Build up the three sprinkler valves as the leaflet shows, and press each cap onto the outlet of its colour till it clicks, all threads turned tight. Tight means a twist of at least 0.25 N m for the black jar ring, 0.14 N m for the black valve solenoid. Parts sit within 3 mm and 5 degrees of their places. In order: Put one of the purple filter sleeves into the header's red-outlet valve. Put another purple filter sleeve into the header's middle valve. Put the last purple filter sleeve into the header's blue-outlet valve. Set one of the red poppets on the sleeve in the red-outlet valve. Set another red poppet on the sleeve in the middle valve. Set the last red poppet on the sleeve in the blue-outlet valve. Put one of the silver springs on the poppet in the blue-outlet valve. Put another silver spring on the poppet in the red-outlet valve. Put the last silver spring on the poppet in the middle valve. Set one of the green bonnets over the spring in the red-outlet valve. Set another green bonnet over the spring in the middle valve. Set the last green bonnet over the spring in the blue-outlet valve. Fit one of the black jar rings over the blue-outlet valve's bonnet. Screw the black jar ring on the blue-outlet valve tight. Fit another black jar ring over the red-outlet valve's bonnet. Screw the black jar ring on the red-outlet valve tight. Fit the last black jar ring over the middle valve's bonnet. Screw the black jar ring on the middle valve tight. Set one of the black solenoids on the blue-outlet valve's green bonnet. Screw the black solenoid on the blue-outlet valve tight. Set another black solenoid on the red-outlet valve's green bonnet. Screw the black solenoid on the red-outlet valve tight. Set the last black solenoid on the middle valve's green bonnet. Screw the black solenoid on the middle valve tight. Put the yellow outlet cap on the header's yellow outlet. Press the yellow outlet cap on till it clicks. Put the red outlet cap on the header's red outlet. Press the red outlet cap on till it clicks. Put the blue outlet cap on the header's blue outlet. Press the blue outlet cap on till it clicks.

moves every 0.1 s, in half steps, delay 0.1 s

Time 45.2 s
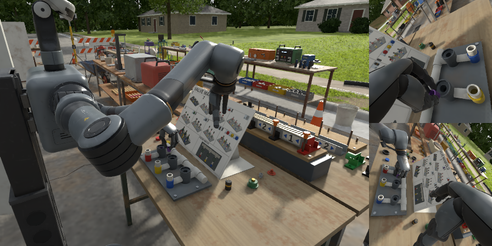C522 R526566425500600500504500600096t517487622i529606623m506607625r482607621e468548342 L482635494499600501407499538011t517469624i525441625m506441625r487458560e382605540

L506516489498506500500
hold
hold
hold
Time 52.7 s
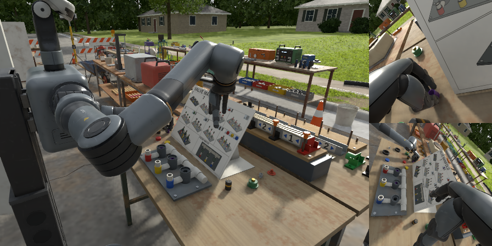C522 R525566425500600500504500600096t517487622i529606623m506607625r482607621e468548342 L470658599499600500437499422013t517470624i525441625m506440625r487459567e373604544

L500488500t501493498i500500499m500501499
L500464498i500502499m500503499r500500497
L499438486500502500500i500504499r500500497
L499424464500508500500
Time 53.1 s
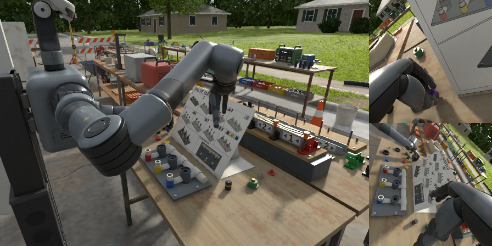C522 R525566425500600500504500600096t517487622i529606623m506607625r482607621e468548342 L470653598499600500437499422012t517468623i525439625m506440624r487459563e371603545

L500428435500516500500e474494511
L500444414500520502500t500494499r500499498
L499464400498522502500t500493499
L500476394498526500500m500504499r500499498
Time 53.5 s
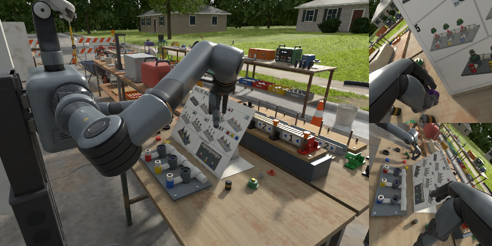C522 R525566425500600500504500600096t517487622i529606623m506607625r482607621e468548343 L470639583499600500428500430012t517468623i525440624m506440624r487459561e365603545

L501486390498528500500r500499498
L503494389500530500500t501493498
L507498389500530500500
L510498390498532500500
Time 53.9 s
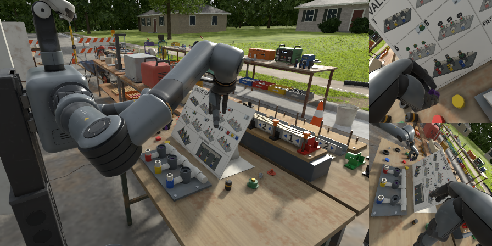C522 R525566425500600500504500600096t517487622i529606623m506607625r482607621e468548343 L471636559499600500415500447011t517468624i525440624m506440625r487458558e362606542

L516498391498534500500
L518500393498534500500
L521498394500534500500e524502497
L523498394500534500500
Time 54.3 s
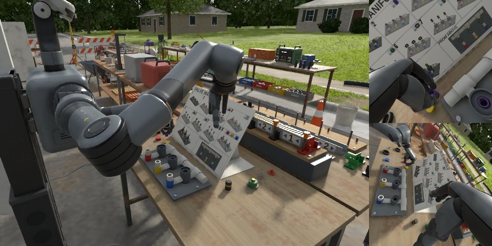C522 R525566425500600500504500600096t517487622i529606623m506607625r482607621e468548343 L474635535499600500405499470011t517468624i525440624m506440625r487458558e365608540

L525498395498534500500
L528498393498534500500
L531498394498534500500
L533498398500534500500
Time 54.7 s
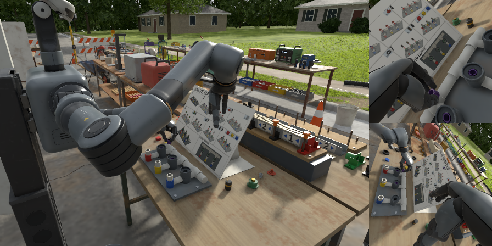C522 R525566425500600500504500600096t517487622i529606623m506607625r482607621e468548343 L480635511499600500400499496011t517468624i525440624m506440625r487458558e375609538

L536496400500532500500
L538496399498530500500
L540498399498530498500
L544498400500528498500
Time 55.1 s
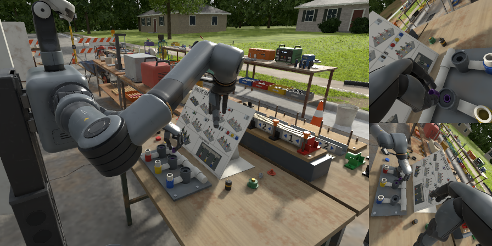C522 R525566425500600500504500600096t517487622i529606623m506607625r482607621e468548343 L488634488499600500402499521011t517468624i525440624m506440625r487458558e390608532

L544498408500526500500
L539500417498524500500
L531508437498522498500
L519518462500518498500
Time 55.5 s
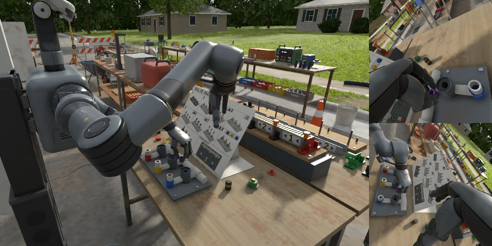C522 R525566425500600500504500600096t517487622i529606623m506607625r482607621e468548342 L498635469499600500408499540011t517468624i525440624m506440625r487458558e403606525

L509520482500512498500
L503510493
L500502500498502500500
hold
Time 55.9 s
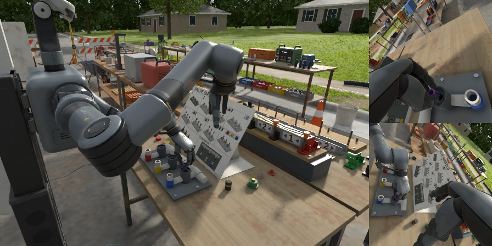C522 R525566425500600500504500600096t517487622i529606623m506607625r482607621e468548343 L499638465499600500411499546011t517468624i525440624m506440625r487458558e405605524

hold
L500512502504500497500
L502522502507500497500
L500520500506500497500
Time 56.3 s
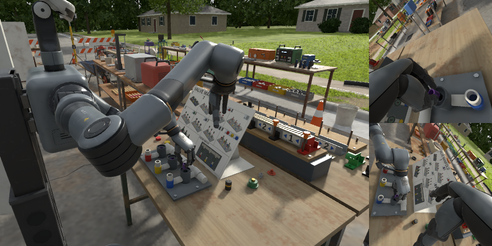C522 R525566425500600500504500600096t517487622i529606623m506607625r482607621e468548343 L500639465500600502412499547011t517468624i525440624m506440625r487458558e404605524

L500512498504500497500
L500510500
L500510500
hold
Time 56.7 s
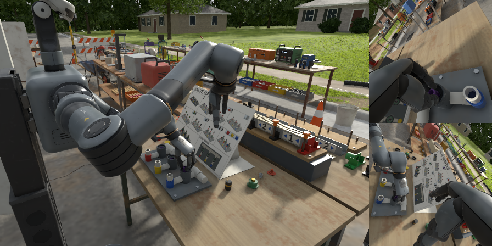C522 R525566425500600500504500600096t517487622i529606623m506607625r482607621e468548343 L500642465502600504412499547011t517468624i525440624m506440625r487458558e404606523

hold
hold
Lt500497499i500502500m500502499e503494507
L500498500500498500500t500499500i500501500m500501500e507488513
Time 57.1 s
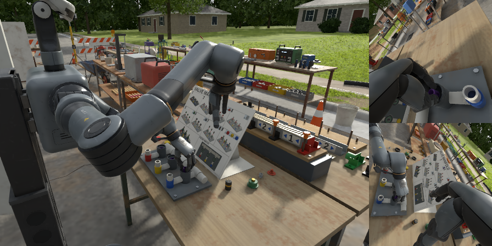C522 R525566425500600500504500600096t517487622i529606623m506607625r482607621e468548343 L500643465501600504412499547011t517468623i525440625m506440625r487458558e404606524

Lt500501500i500499500m500499500e507488515
Lt500502500i500498500m500498500
L498498500500498500500t500503500i500497500m500497500e503494507
Lt500503500i500497500m500497500
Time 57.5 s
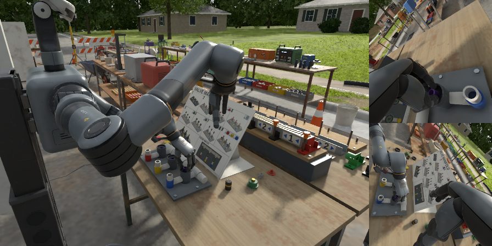C522 R525566425500600500504500600096t517487622i529606623m506607625r482607621e468548343 L500643465501600504411499546014t517469623i525438625m506438625r487458558e405604526

L500498500t500505500i500497500m500496500
Lt500505500m500498500
Lt500503500m500498500r500501501
Lt500499500i500499500r500501504
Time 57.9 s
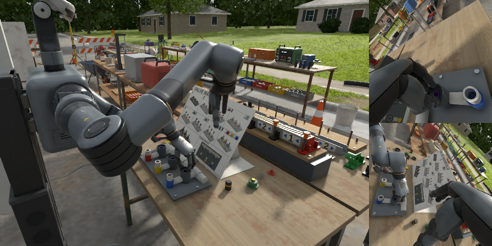C522 R525566425500600500504500600096t517487622i529606623m506607625r482607621e468548343 L500642465501600504411499545023t517474623i525435625m506435625r487458558e406603526

Lr500501505
Lr500501504
L498496500t500501500i500498500m500498499r500501503
L497480507r500501503
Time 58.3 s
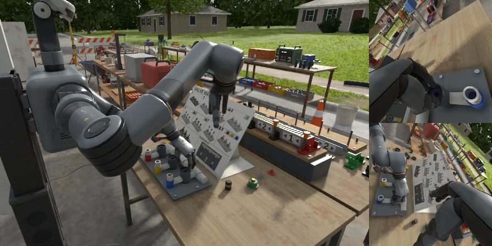C522 R525566425500600500504500600096t517487622i529606623m506607625r482607621e468548343 L500642465501600504411499545022t517472623i525434625m506434625r487459563e406603526

L494466520500498500500m500499500
L485474550500496500500r500500502
L477492580500494500500
L471502595498492500500
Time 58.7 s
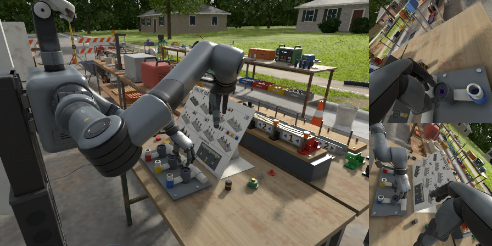C522 R525566425500600500504500600096t517487622i529606623m506607625r482607621e468548342 L498637473502600505410499543025t517474623i525433625m506432625r487460566e400603533

L470504601498492500500
L470506601500490500500
L470506599500488500500
L470504599500488502500
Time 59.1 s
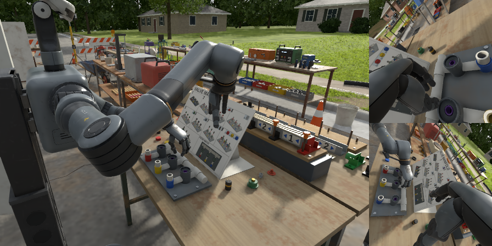C522 R525566425500600500504500600096t517487622i529606623m506607625r482607621e468548343 L491638495501600504407500537025t517474623i525433625m506432625r487460566e387602543

L470504599500488502500
L470506601500486500500
L470506599498484500500
L470506599498484502500
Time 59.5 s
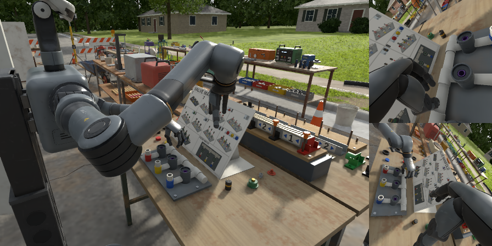C522 R525566425500600500504500600096t517487622i529606623m506607625r482607621e468548343 L484639517501600503404500527025t517474623i525433625m506432625r487460566e374598550

L472506599500484500500
L472506601500484500500e455474523
L470504601500484500500
L470504599500484500500
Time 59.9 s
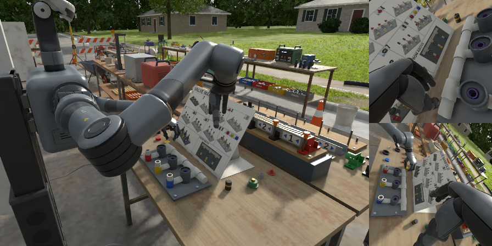C522 R525566425500600500504500600096t517487622i529606623m506607625r482607621e468548343 L478641540500600502401500515025t517474623i525433625m506432625r487460566e364593554

L470506599498484500500
L472504599498484500500
L470506599500484502500
L470506601500484500500
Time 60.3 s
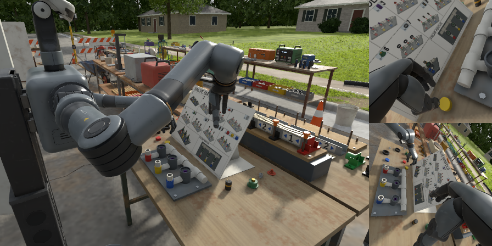C522 R525566425500600500504500600096t517487622i529606623m506607625r482607621e468548343 L471642562500600501400500502025t517474623i525433625m506432625r487460566e358588557

L472504601500484500500
L470504599500484500500
L470504599500486500500
L470506599498486500500
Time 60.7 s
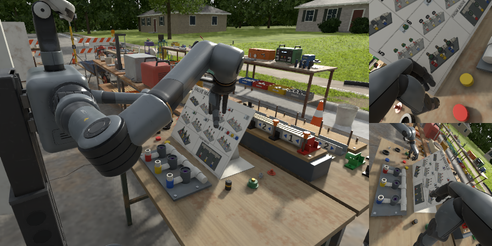C522 R525566425500600500504500600096t517487622i529606623m506607625r482607621e468548343 L465643584499600501400500490025t517474623i525433625m506432625r487460566e355585559

L472504599498488500500
L473504595500488500500
L475506584502490500500
L482512565500490500500
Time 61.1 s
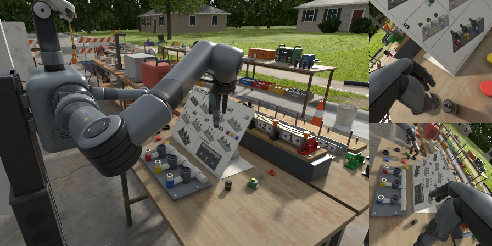C522 R525566425500600500504500600096t517487622i529606623m506607625r482607621e468548343 L458644606499600500402499481025t517474623i525433625m506432625r487460566e358583560

L486518545500492500500
L494514523
hold
hold
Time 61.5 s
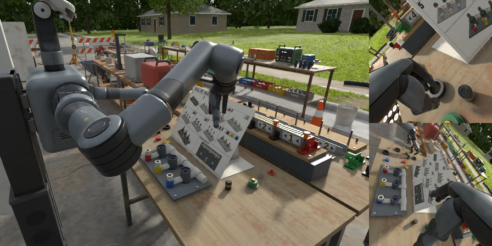C522 R525566425500600500504500600096t517487622i529606623m506607625r482607621e468548343 L456647614499600499403499477025t517474623i525433625m506432625r487460566e361583560

hold
B501500500
L498500500 B509500500
B524500500
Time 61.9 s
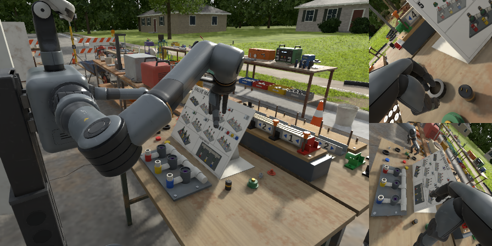C522 R525566425500600500504500600096t517487622i529606623m506607625r482607621e469548343 L456647614499600500403499477025t517474623i525433625m506432625r487460566e362583561

B539500500
B548500500
B549500500
B544500501
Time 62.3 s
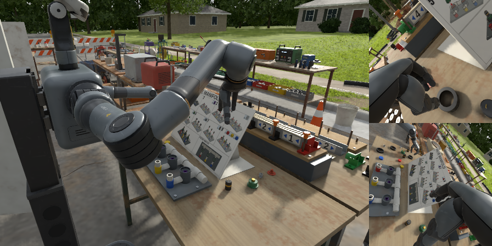C522 R541566435500600500504500600096t517487622i529606623m506607625r482607621e485548354 L471647624499600500403499477025t517474623i525433625m506432625r487460566e378583572

B532500501
B516500500
hold
hold
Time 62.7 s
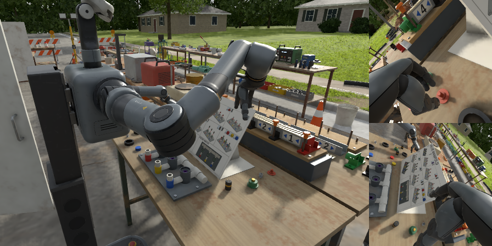C522 R551566442499600500504500600096t517487622i529606623m506607625r482607621e493548359 L481648631499600499403499477025t517474623i525433625m506432625r487460566e385583576

hold
hold
hold
hold
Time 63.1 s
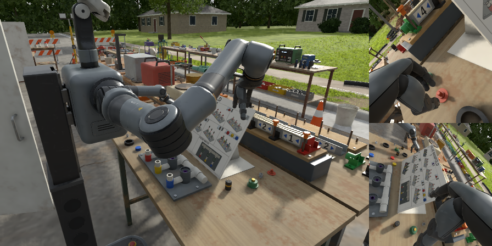C522 R550566441500600500504500600096t517487622i529606623m506607625r482607621e492548358 L480647630499600500403499477025t517474623i525433625m506432625r487460566e385583576

hold
hold
hold
L508516500
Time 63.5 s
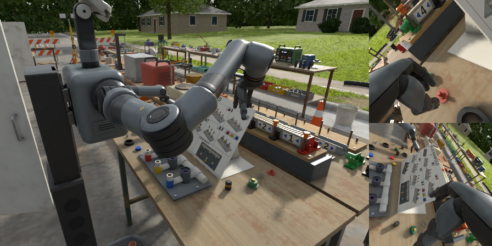C522 R550566441500600500504500600096t517487622i529606623m506607625r482607621e493548359 L480647630499600500403499477025t517474623i525433625m506432625r487460566e385583576

L515532501
L515540501
L508540500
L502536498
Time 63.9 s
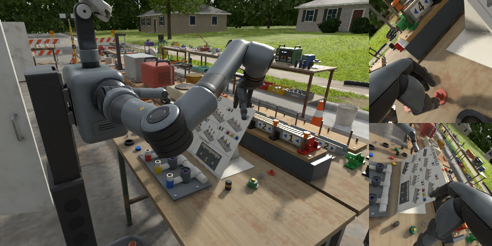C522 R550566441500600500504500600096t517487622i529606623m506607625r482607621e493548359 L483654630499600500403499477025t517474623i525433625m506432625r487460566e390586575

L500528500
L500514500
L500504500
hold
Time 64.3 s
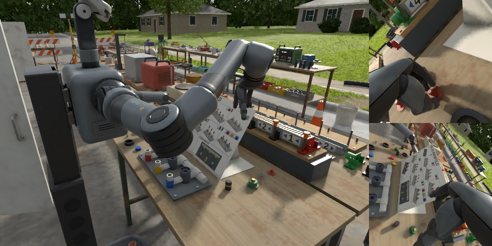C522 R550566441500600500504500600096t517487622i529606623m506607625r482607621e493548359 L483659630499600500403499477025t517474623i525433625m506432625r487460566e391588574

hold
Lt500497500i500504500m500504500
Lt500495500i499506500m500506500
Li499506500m500506500
Lt500496500i499506499m500506499
